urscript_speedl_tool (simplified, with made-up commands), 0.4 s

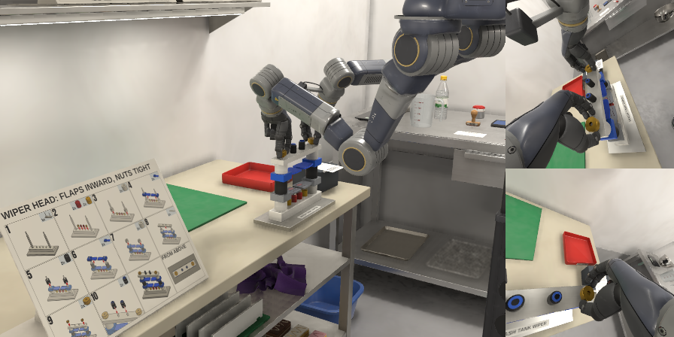R 178 418 1767, -1 100 0, -38 0 92, 32, tips 15 23 124, 24 70 125, 6 71 125, -10 41 65, -22 40 59. L 80 419 1617, -1 100 0, -27 0 -96, 33, tips 15 -23 124, 24 -71 126, 6 -70 126, -10 -41 64, -22 -39 59. Base. Camera 1509, 0 28 96, 100 0 0

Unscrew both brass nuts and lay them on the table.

right: speedl(in_tool([0.000, -0.002, 0.000, 0.01, 0.00, 1.42]), a=5)
right: rq_move(170)
right: set_thumb([0.000, 0.000, 0.000])
right: set_index([0.000, 0.000, 0.000])
right: set_middle([0.000, 0.000, 0.000])
right: set_ring([0.000, -0.003, 0.001])
right: set_little([-0.001, -0.003, 0.002])
left: speedl(in_tool([0.000, 0.002, 0.001, 0.01, -0.01, 1.42]), a=5)
left: rq_move(169)
left: set_thumb([0.000, 0.000, 0.000])
left: set_index([0.000, 0.000, 0.000])
left: set_middle([0.000, 0.000, 0.000])
left: set_ring([0.000, 0.000, 0.005])
left: set_little([0.000, 0.000, 0.000])
set_base([0.000, 0.000, 0.000])
